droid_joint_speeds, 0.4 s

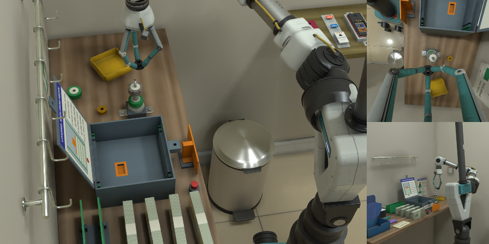R joints 116 63 -86 90 -82 110 -135, 532 -344 177, 0 0 -100, 96 -29 0, 16, tips 0 -13 198, 13 7 198, -13 8 199. Torso joints 252. Base. Camera 495 790 1276, -5 -64 -77, -100 4 4

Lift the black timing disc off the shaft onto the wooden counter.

[-0.19, 0.36, -0.12, 0.18, -0.14, -0.27, -0.22, 0.99, 0.000, 0.000, 0.000, 0.000, 0.000, 0.000, 0.000, 0.000, 0.000, -0.001, 0.000, 0.000, 0.000]
